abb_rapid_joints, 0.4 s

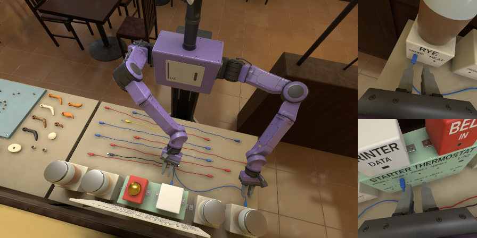R joints 117 -5 45 89 -94 -64 -47, 599 21 142, 71 -10 -70, -14 -99 0, 21. L joints 124 64 23 99 -132 -29 -91, 604 442 90, 70 9 -71, 14 -99 1, 21. Torso joints 814. Base. Camera 745 72 993, -47 -6 -88, -21 98 5
T_ROB_R: MoveAbsJ [117.3,-5.5,45.1,89.3,-93.6,-63.8,-47.2], vmax, fine, tool0;
T_ROB_R: g_MoveTo 21.0;
T_ROB_L: MoveAbsJ [124.2,64.0,22.8,99.5,-132.4,-28.5,-91.3], vmax, fine, tool0;
T_ROB_L: g_MoveTo 20.9;
Set_torso [814.2];
Set_base [0.0,0.0,0.0];

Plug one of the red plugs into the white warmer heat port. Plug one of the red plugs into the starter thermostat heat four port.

T_ROB_R: MoveAbsJ [121.3,0.4,38.6,98.5,-87.8,-71.0,-31.4], vmax, fine, tool0;
T_ROB_L: MoveAbsJ [118.0,57.1,32.5,109.7,-125.7,-62.8,-55.4], vmax, fine, tool0;
Set_base [0.1,0.0,0.0];
